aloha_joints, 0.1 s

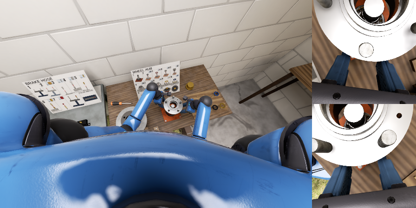R joints 11 -8 109 26 -99 94, 406 -182 136, 10 42 -90, 98 -20 2, 45. L joints -23 7 94 21 -95 105, 435 -26 139, -6 -37 -93, -98 19 -1, 45. Torso joints 823. Base. Camera 92 4 917, 40 3 -92, 8 -100 0
[-0.408, 0.121, 1.640, 0.373, -1.656, 1.839, 0.48, 0.199, -0.135, 1.895, 0.456, -1.723, 1.643, 0.48, 0.823, 0.000, 0.000, 0.000]

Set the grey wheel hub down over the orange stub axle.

[-0.419, 0.113, 1.606, 0.390, -1.598, 1.821, 0.47, 0.190, -0.144, 1.857, 0.469, -1.669, 1.629, 0.47, 0.824, 0.000, 0.000, 0.000]
